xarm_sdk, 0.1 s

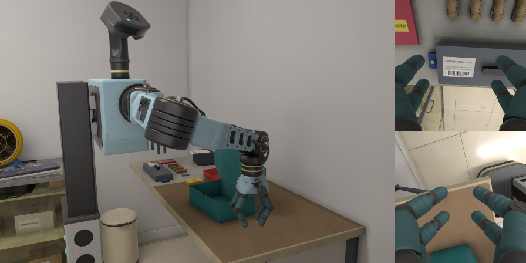R 315 -401 140, 1 1 -100, -97 26 0, 30, tips 19 -23 131, 19 23 131, -19 23 131, -19 -23 131. L 368 628 120, 1 1 -100, 4 -100 -1, 87, tips 19 52 131, 19 -52 131, -19 -51 131, -19 52 131. Base. Camera -171 -1123 541, 40 90 -17, 91 -41 -1
right.set_servo_cartesian([315.4, -401.2, 140.1, -179.7, 0.6, -105.1])
right.set_gripper_position(227)
right.move_thumb(18.5, -22.8, 131.2)
right.move_index(18.6, 23.3, 130.9)
right.move_middle(-18.6, 23.0, 131.0)
right.move_ring(-18.6, -22.9, 131.0)
left.set_servo_cartesian([367.5, 628.1, 120.0, -179.6, -0.4, 2.3])
left.set_gripper_position(661)
left.move_thumb(18.6, 51.5, 130.8)
left.move_index(18.6, -51.6, 130.9)
left.move_middle(-18.6, -51.5, 131.2)
left.move_ring(-18.6, 51.6, 130.7)
base.move(0.0, 0.0, 0.0)

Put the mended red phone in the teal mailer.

right.set_servo_cartesian([317.4, -397.2, 141.2, -179.8, 0.4, -105.1])
right.set_gripper_position(225)
right.move_thumb(18.6, -22.3, 131.3)
right.move_index(18.6, 23.4, 130.8)
right.move_middle(-18.6, 23.1, 130.9)
right.move_ring(-18.6, -22.4, 131.0)
left.set_servo_cartesian([368.5, 631.9, 116.2, -179.8, -0.2, 2.3])
left.set_gripper_position(664)
left.move_thumb(18.6, 51.8, 131.0)
left.move_index(18.6, -52.0, 131.1)
left.move_middle(-18.6, -51.4, 131.3)
left.move_ring(-18.6, 51.8, 130.9)
base.move(23.5, 33.4, 0.1)
